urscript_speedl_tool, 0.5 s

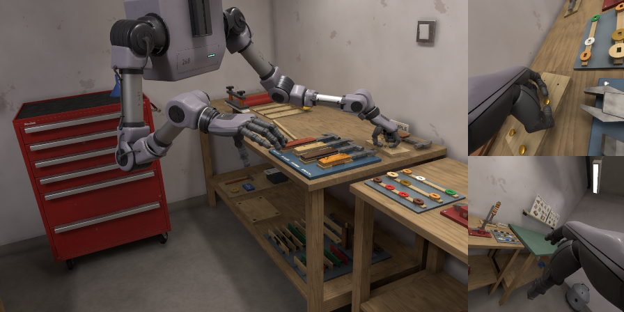R 42 330 854, 53 83 -19, 73 -56 -40, 96, tips 15 -12 123, 26 105 124, 5 106 125, -16 106 122, -40 102 103. L 568 587 1461, 0 100 0, -93 0 37, 10, tips 15 -29 108, 22 -64 109, 5 -43 74, -11 -40 66, -27 -37 59. Base. Camera 606, -3 36 93, 100 8 0

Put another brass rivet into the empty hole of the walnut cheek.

speedl(in_tool([0.000, 0.000, 0.000, 0.00, 0.00, 0.00]), a=5) # right
rq_move(0) # right
set_thumb([0.000, 0.000, 0.000]) # right
set_index([0.000, 0.000, 0.000]) # right
set_middle([0.000, 0.000, 0.000]) # right
set_ring([0.000, 0.000, 0.000]) # right
set_little([0.000, 0.000, 0.000]) # right
speedl(in_tool([0.000, 0.000, 0.001, 0.00, 0.00, 0.00]), a=5) # left
rq_move(247) # left
set_thumb([0.000, -0.010, 0.000]) # left
set_index([-0.001, 0.010, 0.000]) # left
set_middle([0.000, 0.000, 0.000]) # left
set_ring([0.000, 0.000, 0.000]) # left
set_little([0.000, 0.000, 0.000]) # left
set_base([0.000, 0.000, 0.000])
